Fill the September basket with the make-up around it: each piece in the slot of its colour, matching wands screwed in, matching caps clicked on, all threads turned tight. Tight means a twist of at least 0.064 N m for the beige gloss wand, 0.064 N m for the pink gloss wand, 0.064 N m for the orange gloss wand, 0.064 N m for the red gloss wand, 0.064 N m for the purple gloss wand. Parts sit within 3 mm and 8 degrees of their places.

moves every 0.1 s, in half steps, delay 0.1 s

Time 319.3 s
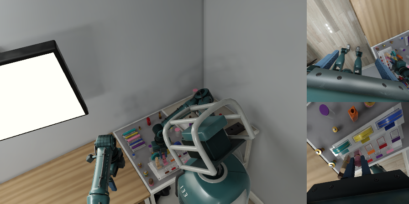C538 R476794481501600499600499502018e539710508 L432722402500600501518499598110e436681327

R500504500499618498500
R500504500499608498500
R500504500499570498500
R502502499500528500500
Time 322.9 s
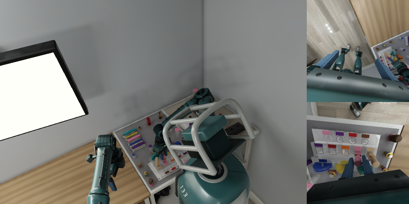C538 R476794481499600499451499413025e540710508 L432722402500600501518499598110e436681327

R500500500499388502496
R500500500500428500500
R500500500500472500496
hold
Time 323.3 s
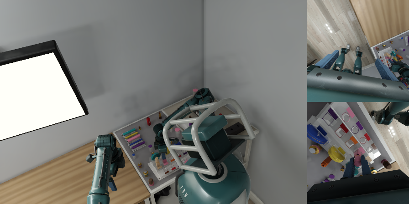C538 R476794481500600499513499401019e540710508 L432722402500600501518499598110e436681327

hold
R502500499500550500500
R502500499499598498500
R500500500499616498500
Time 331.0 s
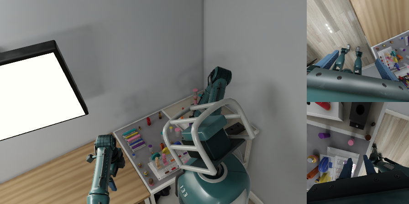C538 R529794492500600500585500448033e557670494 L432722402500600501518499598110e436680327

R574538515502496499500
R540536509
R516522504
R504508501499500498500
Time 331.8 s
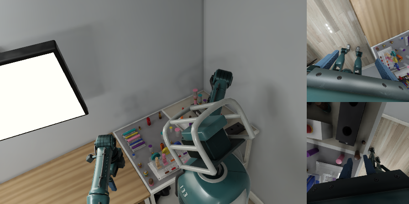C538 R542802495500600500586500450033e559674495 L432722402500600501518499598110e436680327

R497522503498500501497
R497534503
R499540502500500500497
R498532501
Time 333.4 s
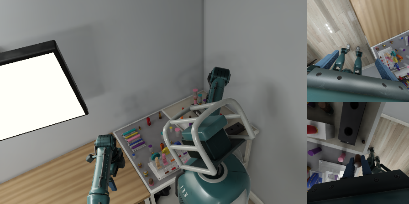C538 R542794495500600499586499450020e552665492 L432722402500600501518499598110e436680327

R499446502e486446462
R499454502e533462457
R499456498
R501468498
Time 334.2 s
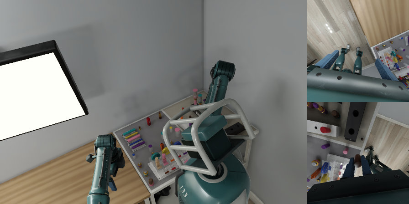C538 R542781496500600499586499450020e557654481 L432722402500600501518499598110e436681327

B498498503
B494494510
B488488519
B482482528
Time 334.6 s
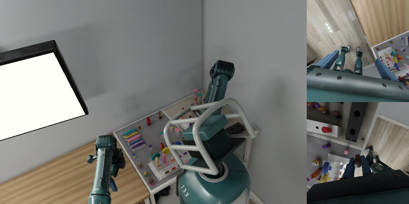C538 R541781498500600499588499452020e557654484 L434722401500600501515499599110e440681326

B476476537
B472472543
B469468549
R500500500 B467465554
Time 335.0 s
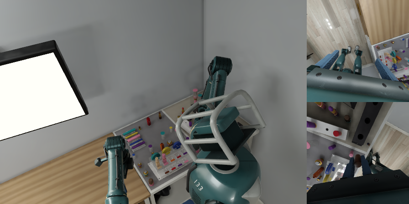C538 R539781507501600499593499463020e556654496 L444722398500600501503499600110e460681325

B464462558
B463461559
B464462559
B465463558
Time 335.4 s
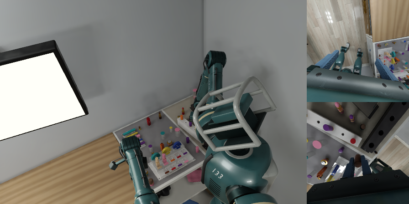C538 R533781520501600499598499480020e552654512 L459722396500600501485499599110e487681327

B466464555
B468466552
B471471546
B475475540
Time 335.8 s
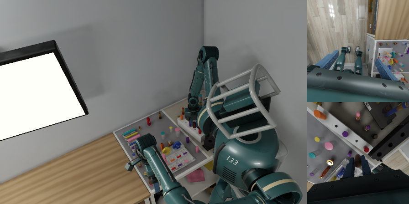C538 R526781531501600499600499495020e546654525 L472722397500600501470499595110e510681332

B480480532
B485485523
B491491514
hold
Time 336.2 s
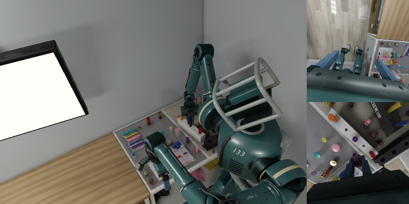C538 R522781536501600499600499503020e542654531 L478722398500600501463499593110e521681336

hold
hold
hold
hold
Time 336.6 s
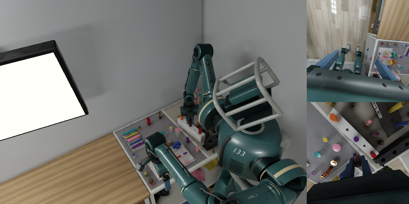C538 R522781535501600499600499503020e542654531 L478722397500600501463499593110e521681336

R481504520498512501500
R459506544496524501500
R439510567496536501500
R425512582494546500500
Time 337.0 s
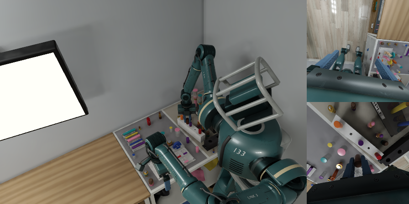C538 R515782544500600497599500487020e546660536 L478722398500600501463499593110e521681336

R415512591494552502500
R415512591495552504500
R417512590495550504500
R415514591495550504500
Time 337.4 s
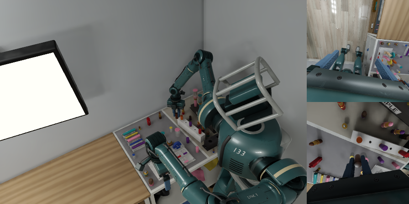C538 R497785563497600493587499451020e542673544 L478722398500600501463499593110e521681336

R415514593495550504500
R416514595497550505500
R417514592497550505500
R424516586499548504500
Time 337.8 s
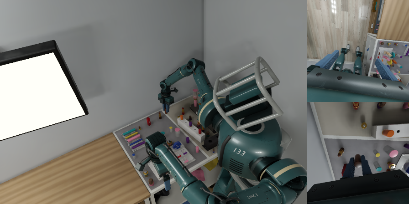C538 R480788582491599491564499423020e531689548 L478722398500600501463499593110e521681336

R444524563499534504500
R469528537501518504500
R488518516502508501500
R498506507
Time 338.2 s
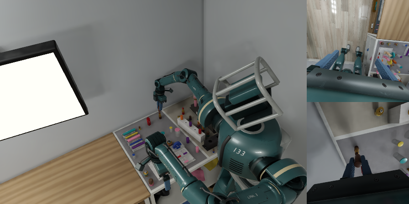C538 R472793591488599492550499413020e522701548 L478722398500600501463499593110e521681336

hold
hold
hold
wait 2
R502508501495500510500
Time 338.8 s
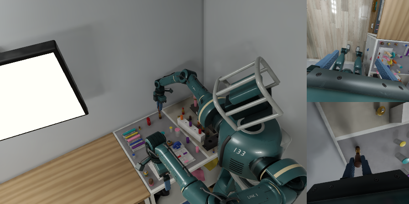C538 R472793592488599493550500413020e522701548 L478722398500600501463499593110e521681336

R502514501491500517500
R502518501492500515500
R500518500
R500514500
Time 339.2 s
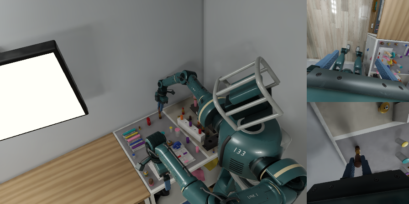C538 R472796592479597488550500413020e522703548 L478722398500600501463499593110e521681336

R500510500
R500508500
R499506498501500498500
R497504497505500490500
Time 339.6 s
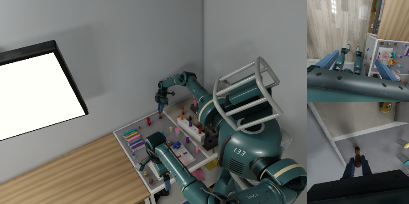C538 R472798591479597488550500413020e522704548 L478722398500600501463499593110e521681336

R494502495508500485500
R493502496509500483500
R496504499511500482500
R498506501513500479500
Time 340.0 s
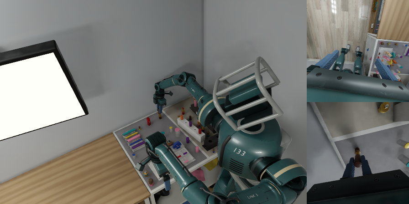C538 R471799591491599495550500413020e520705547 L478722398500600501463499593110e521681336

R499506498513500481500
R500504500507500489500
R500500500503500495500
hold
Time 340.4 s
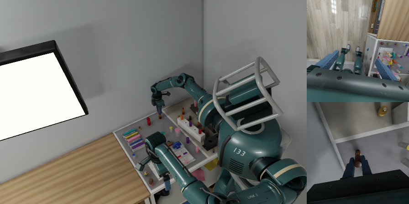C538 R471799591501600501550500413020e518707546 L478722398500600501463499593110e521681336

hold
hold
hold
R499502498
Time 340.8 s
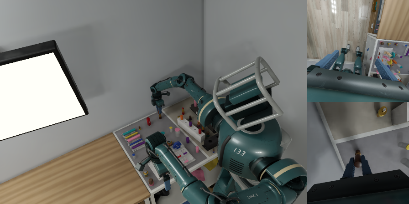C538 R471799591501600501550500413020e518707546 L478722398500600501463499593110e521681336

hold
hold
hold
R500512500498500501490
R500522500498500501490
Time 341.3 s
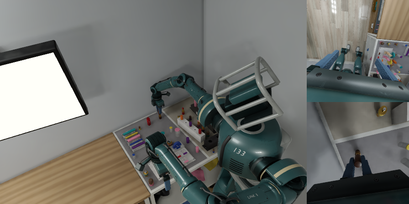C538 R471799591501600501550500413020e518707546 L478722398500600501463499593110e521681336

R500524500500500500490
R502518501
R502516499
R500518500
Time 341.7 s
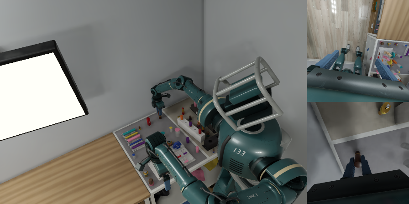C538 R471804591500600500550500413019e516710545 L478722398500600501463499593110e521681336

R500526500
R500532500
hold
hold
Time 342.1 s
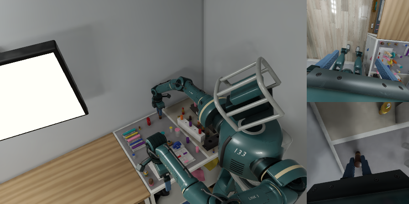C538 R471804591500600500549500413019e515712545 L479722397499600501463499593110e521681336

hold
R499520498
R499508498
R499494498
R502480499
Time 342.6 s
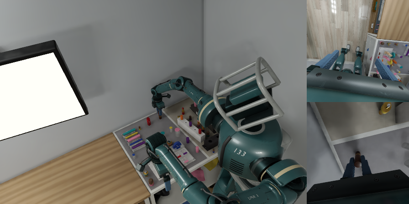C538 R471804591500600500550500413019e516710546 L478722398500600501463499593110e521681336

R500478500
R500488500
hold
R500500500
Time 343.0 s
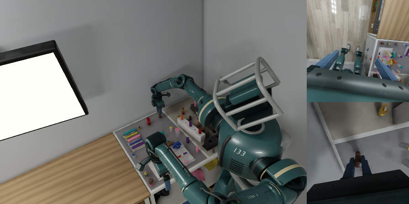C538 R471801591501600500550500413019e517708546 L478722398500600501463499593110e521681336

hold
hold
hold
hold
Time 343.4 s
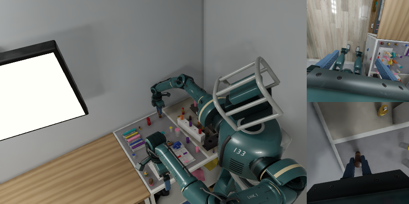C538 R471801591501600500550500413019e517708546 L478722398500600501463499593110e521681336

R503492474500490500506
R503480443500478500500
R505468413500468500500e553444515
R505462394498462501500
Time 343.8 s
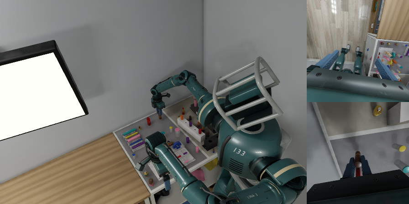C538 R471797580501600501561500421019e524700548 L478722398500600501463499593110e521681336

R506462383498456501500
R507462381500456500500
R507462379499456498500
R509462378498456499500
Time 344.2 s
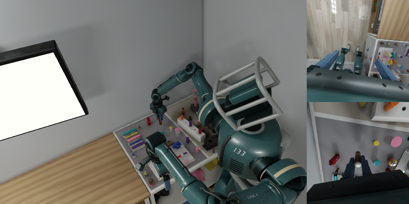C538 R472789555500600501583501445019e532690549 L478722398500600501463499593110e521681336

R507468381498456499500
R507470379498454499500
R506472377498454499500
R509472378499456498500
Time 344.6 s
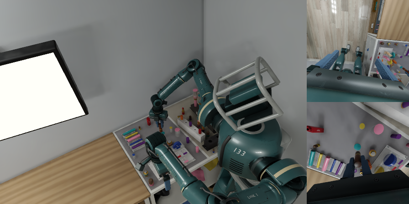C538 R473782530500600500597500475019e534687548 L478722398500600501463499593110e521681336

R509472378500456500500e482522501
R507472379498456501500
R507472379498456499500
R507474381499454498500
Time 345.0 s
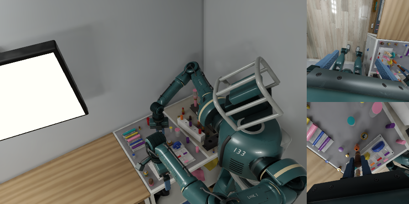C538 R474776504500600500600500507019e528693548 L478722398500600501463499593110e521681336

R507480379500454500500
R507490379498456501500
R507508387498458499500
R506530404499464498500
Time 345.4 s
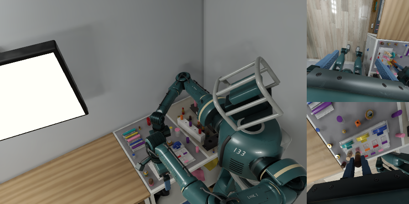C538 R475774479500600500592500539019e512710543 L478722398500600501463499593110e521681336

R504568436500476500500
R502596466498488501500
R502592487498496501500
R503566495500498500500
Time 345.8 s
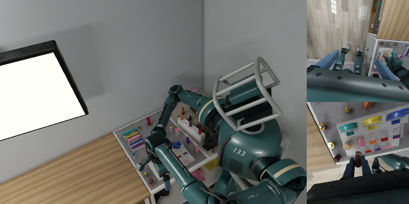C538 R476791469501600500587500550019e504723537 L478722398500600501463499593110e521681336

R501534498
hold
hold
hold
hold
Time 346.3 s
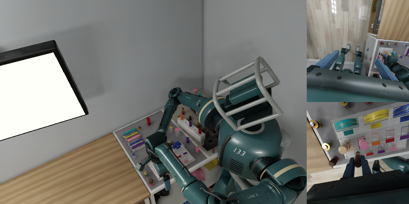C538 R476795469501600500586500550019e504725536 L478722398500600501463499593110e521681336

hold
hold
R498498501
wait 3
R501504502
R501508502501502502500
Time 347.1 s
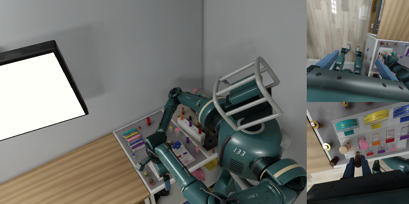C538 R476795469501600500586500550019e504725537 L478722398500600501463499593110e521681336

R500510500
R500510500
R500514500
R500518500
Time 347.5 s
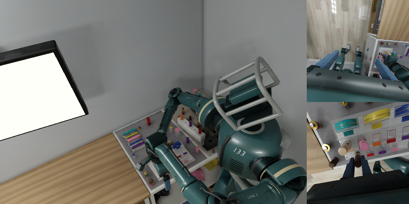C538 R475797469500600500587500549019e504725536 L478722398500600501463499593110e521681336

R500522500
R500522500e497502497
R500518500
R500510500
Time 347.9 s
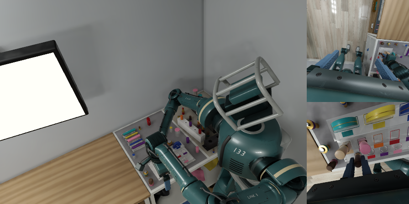C538 R475801469500600500587500549019e504726536 L478722398500600501463499593110e521680336

R500506500
R500502500
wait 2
R500502500500500500510
R500502500500500500507
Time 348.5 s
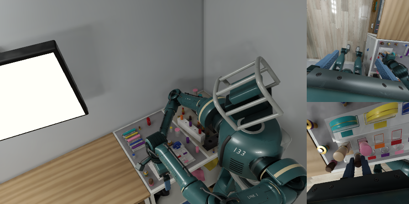C538 R475802469500600500587500549019e503727535 L478722398500600501463499593110e521681336

hold
hold
hold
hold
R500458500
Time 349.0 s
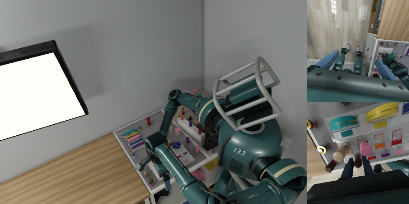C538 R475802469500600500587500549026e503727535 L478722398500600501463499593110e521681336

R500418500
R500398500
R501406502
R501442502
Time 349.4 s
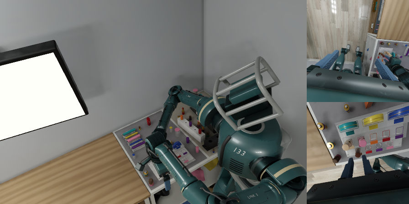C538 R476784469499600500587501549026e504720538 L478722398500600501463499593110e521681336

R500480500
hold
hold
R500500500
B501501499
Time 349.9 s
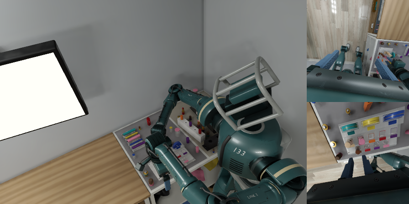C538 R476781469500600500587500549026e504719538 L478722398500600501463499593110e521681336

B507503491
B519507476
B533511459
B544514445
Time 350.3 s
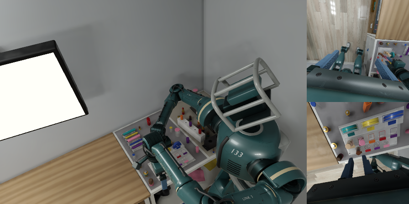C538 R473781471499600500590501544026e506719538 L471722399499600501469499595110e510680335

B551516436
B555517432
B554516433
B549515438
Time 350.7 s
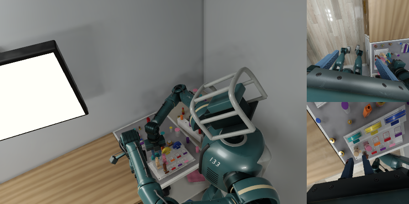C538 R465781476500600500597500525026e510719536 L448722407500600501488499599110e475680336

B541513448
B530510462
B516505480
hold
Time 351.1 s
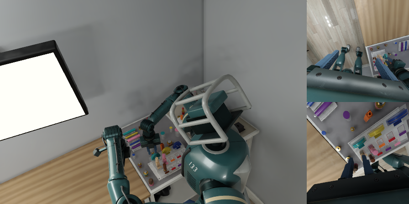C538 R460781481500600500599500514026e513719534 L435722413500600501500499600110e453681341

hold
hold
hold
hold
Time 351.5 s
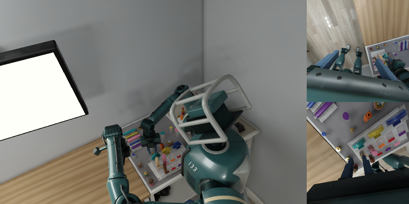C538 R461781481500600500599500514026e513719534 L436722414500600501500499600110e454681341

hold
hold
R511502524500488500500
R524502551500474500507
R542504577500460500500
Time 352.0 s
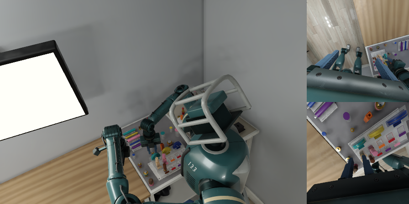C538 R462782484500600500598500520026e518715536 L436722413500600501500499600110e454681340

R555506592500448500500
R565506597501442502500
R570504594499440502500
R579504587500440500500
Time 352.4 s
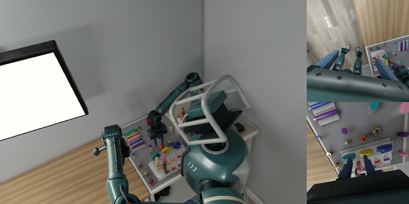C538 R474783503499600500584500554033e536692535 L436722414500600501500499600110e454681340

R586506583500438500500e568416469
R591506573500436500500e562428464
R597506564500436500500e555436462
R604506554502436499500
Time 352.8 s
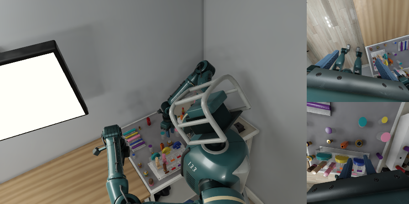C538 R493784519500600499552501586033e549676528 L436722414500600501500499600110e454681340

R608504546502436501500
R611504535500438500500
R613506528502440499500
R610508519502442499500
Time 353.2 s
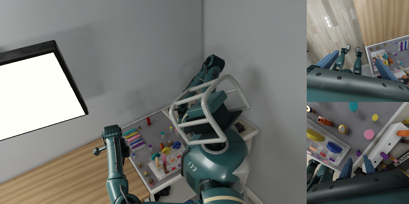C538 R517785528499600500509500600033e558666519 L436722413500600501500499600110e454680340

R605510510500446500500e544488466
R577518506499462498500e531502484
R542524502501480498500
R515518502501490498500
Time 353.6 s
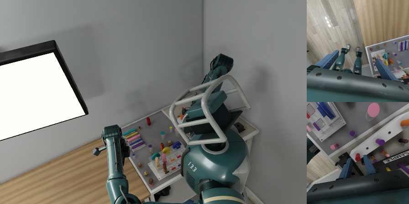C538 R536788529499600500477500597033e564665515 L436722413500600501500499600110e454680340

hold
R500500500
hold
hold
